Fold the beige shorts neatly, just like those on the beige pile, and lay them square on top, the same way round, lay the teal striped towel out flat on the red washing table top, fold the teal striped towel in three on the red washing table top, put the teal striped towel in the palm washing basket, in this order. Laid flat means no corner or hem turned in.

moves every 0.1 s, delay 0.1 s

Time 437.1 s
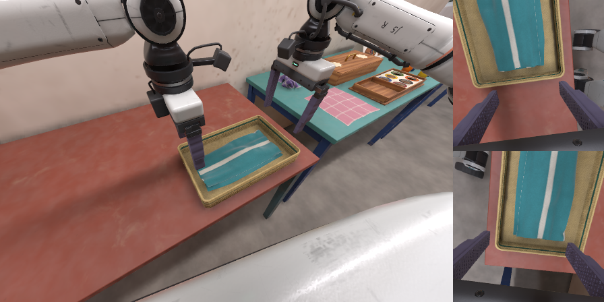C551 R545576344497600505452494587128e608530303 L478576310497600505548505413102e414514273 E482550

R507491483502500501500 L485491482501500501500
R506491483501500501500 L485491481501500502500
R506490483501500501500 L486491482502500502500
R506490483502500501500 L486491482502500501500
R507491484502500501500 L485491481502500501500
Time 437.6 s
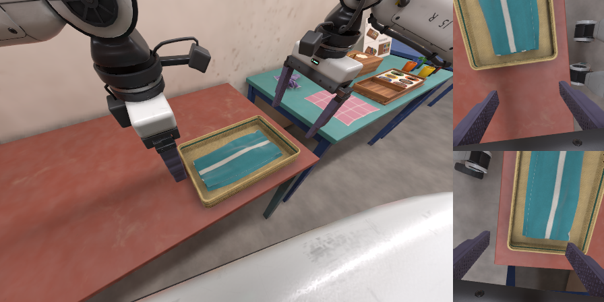C551 R548571334495599509452489587128e615528297 L470571300495599509548511413102e404511267 E482550

R506491484501500501500 L485492482502500502500
R505493487501500501500 L489493486
R504495491 L492495490500500501500
R502497495 L495498495
hold
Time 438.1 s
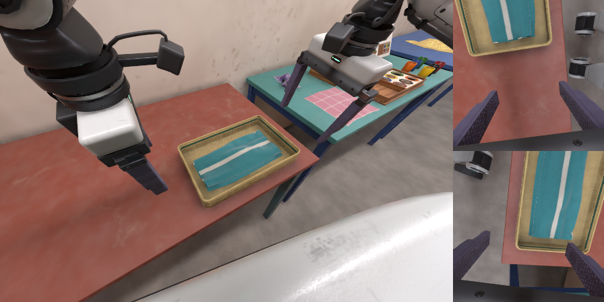C551 R551567327493599512452486587128e619528292 L463567292493599513548514413102e397509260 E482550

L500500500
hold
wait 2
L500499500
hold
hold
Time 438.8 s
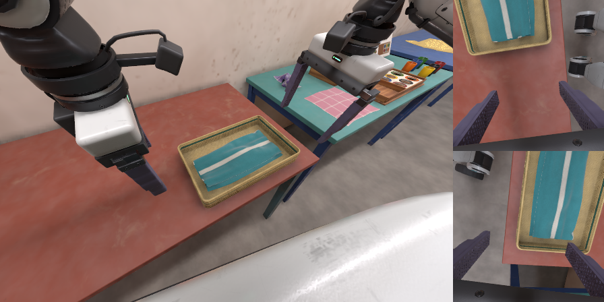C551 R551567327494599512452487587128e619528291 L463567292493599512548514413102e397508260 E482550

hold
hold
hold
hold
hold
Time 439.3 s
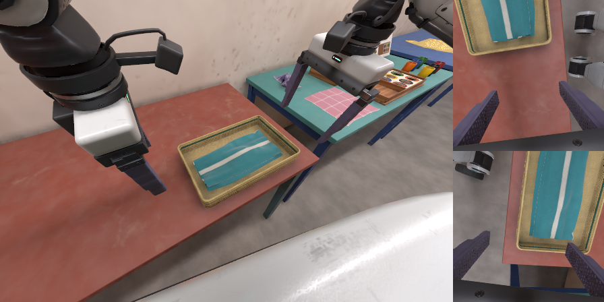C551 R551567327494599512452487587128e619528291 L463567292493599512548514413102e397508260 E482550

hold
hold
hold
hold
hold
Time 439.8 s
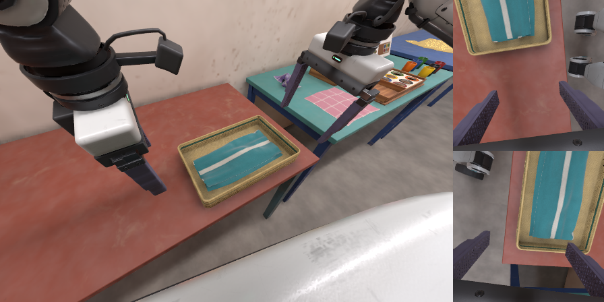C551 R551567327494599512452487587128e619528292 L463567292493599512548514413102e397508260 E482550

done
